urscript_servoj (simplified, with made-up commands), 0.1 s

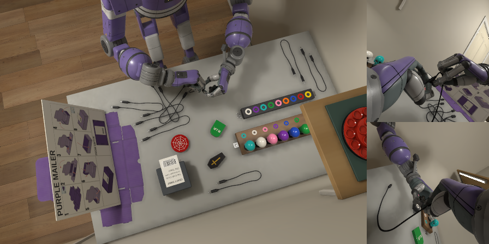R joints 19 17 -8 127 64 -66 -63, 409 -34 150, 47 38 -80, 10 87 48, 0, tips 11 39 124, 20 44 123, 6 43 71, -10 40 64. L joints 23 27 -30 104 112 -24 -25, 422 -30 131, -1 -97 -26, -93 11 -36, 0, tips 20 -35 107, 20 -55 108, 6 -46 63, -10 -43 56. Torso joints 468. Base. Camera 733 -263 1181, -21 10 -97, 41 91 1
right: servoj([0.3381, 0.3005, -0.1378, 2.2190, 1.1180, -1.1479, -1.1004])
right: rq_move(255)
right: set_thumb([0.011, 0.039, 0.124])
right: set_index([0.020, 0.044, 0.123])
right: set_middle([0.006, 0.043, 0.071])
right: set_ring([-0.010, 0.040, 0.064])
left: servoj([0.4006, 0.4663, -0.5261, 1.8174, 1.9616, -0.4122, -0.4297])
left: rq_move(254)
left: set_thumb([0.020, -0.035, 0.107])
left: set_index([0.020, -0.055, 0.108])
left: set_middle([0.006, -0.046, 0.063])
left: set_ring([-0.010, -0.043, 0.056])
set_torso([0.468])
set_base([0.000, 0.000, 0.0000])

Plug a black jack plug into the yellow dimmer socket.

right: servoj([0.3404, 0.2990, -0.1400, 2.2167, 1.1157, -1.1477, -1.0997])
right: set_thumb([0.016, 0.035, 0.124])
right: set_index([0.018, 0.056, 0.125])
right: set_middle([0.006, 0.043, 0.073])
right: set_ring([-0.010, 0.040, 0.065])
left: servoj([0.4000, 0.4654, -0.5282, 1.8190, 1.9585, -0.4102, -0.4306])
left: rq_move(255)
left: set_thumb([0.019, -0.044, 0.101])
left: set_index([0.021, -0.046, 0.103])
